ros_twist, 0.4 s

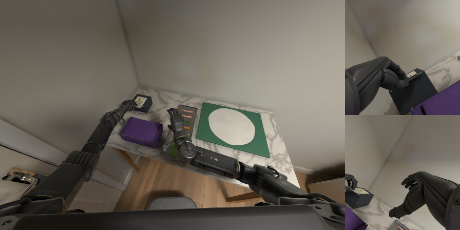R 488 4 195, 75 32 -57, 61 -4 79, 68, tips 13 -1 105, 18 79 105, 3 80 105, -10 80 102, -23 79 90. L 691 236 84, 59 -47 -66, -64 21 -73, 0, tips 13 -34 103, 17 -45 105, 4 -48 105, -10 -48 102, -23 -44 92. Base. Head -2 50. Camera 129 -2 657, 64 -2 -77, -3 -100 0

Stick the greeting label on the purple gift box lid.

right_twist: {linear: {x: 0.000, y: 0.000, z: 0.000}, angular: {x: 0.00, y: 0.00, z: 0.00}}
right_gripper: {position: 0.068}
right_thumb: {thumb_x: 0.000, thumb_y: 0.000, thumb_z: 0.000}
right_index: {index_x: 0.000, index_y: 0.000, index_z: 0.000}
right_middle: {middle_x: 0.000, middle_y: 0.000, middle_z: 0.000}
right_ring: {ring_x: 0.000, ring_y: 0.000, ring_z: 0.000}
right_little: {little_x: 0.000, little_y: 0.000, little_z: 0.000}
left_twist: {linear: {x: 0.001, y: 0.001, z: 0.007}, angular: {x: 0.00, y: 0.00, z: 0.00}}
left_gripper: {position: 0.000}
left_thumb: {thumb_x: 0.000, thumb_y: -0.004, thumb_z: -0.003}
left_index: {index_x: 0.000, index_y: 0.000, index_z: 0.000}
left_middle: {middle_x: -0.001, middle_y: 0.002, middle_z: -0.003}
left_ring: {ring_x: 0.000, ring_y: 0.003, ring_z: 0.000}
left_little: {little_x: 0.000, little_y: 0.005, little_z: -0.002}
cmd_vel: {linear: {x: 0.000, y: 0.000}, angular: {z: 0.000}}
head: {pan: 0.00, tilt: 0.00}
